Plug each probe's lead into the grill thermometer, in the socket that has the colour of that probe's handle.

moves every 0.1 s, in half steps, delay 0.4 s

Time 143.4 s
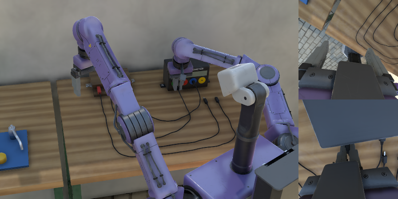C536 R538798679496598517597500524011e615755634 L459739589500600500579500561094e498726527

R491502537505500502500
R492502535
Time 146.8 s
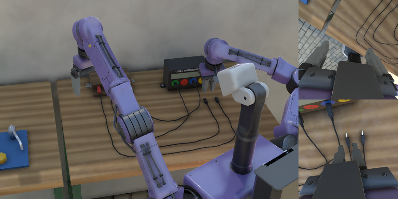C536 R569791667496598517597500524022e648755631 L459739589500600500579500561094e498726527

R495542498
R495522498
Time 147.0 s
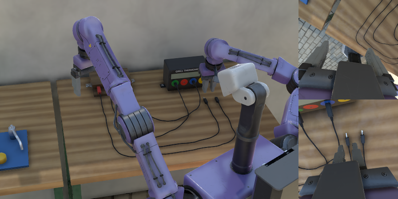C536 R569794667496598517597500524022e649757631 L459739589500600500579500561094e498726527

hold
R499504498
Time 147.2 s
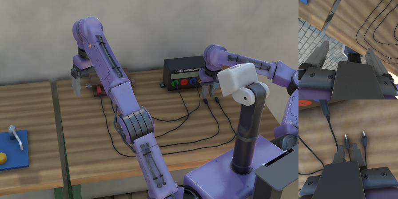C536 R569802667496598517597500524022e650760632 L459739589500600500579500561094e498726527

hold
R500500500500502500478
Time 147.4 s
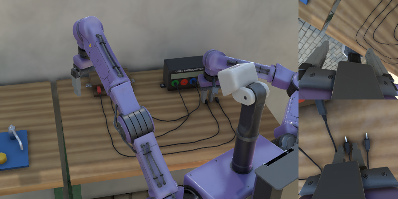C536 R568805667496598517597500524022e650761632 L459739589500600500579500561094e498726527

R500500500
hold
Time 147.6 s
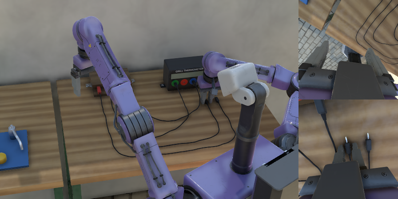C536 R568806667496598517597500524022e650761633 L459739589500600500579500561094e498726527

hold
hold
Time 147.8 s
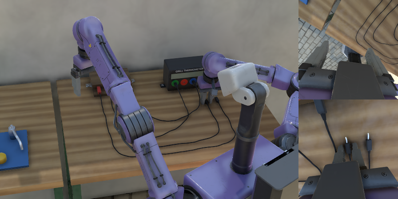C536 R568806667496598517597500524022e650761632 L459739589500600500579500561094e498726527

hold
R499480516
